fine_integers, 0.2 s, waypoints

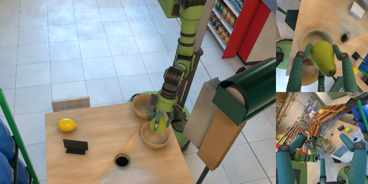R 410 -12 916, 14 96 -23, 95 -20 -25, 102. L 247 528 538, 20 24 -95, 61 73 31, 65. Camera 570 1143 1469, -22 -64 -74, -97 24 9
40960,-1185,91556,-16066,-10611,-10169,10194,24734,52787,53773,10239,28229,4513,6457

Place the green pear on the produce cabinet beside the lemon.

40945,-1205,91553,-16063,-10615,-10176,10200,26620,51828,53873,10614,27740,5143,6117
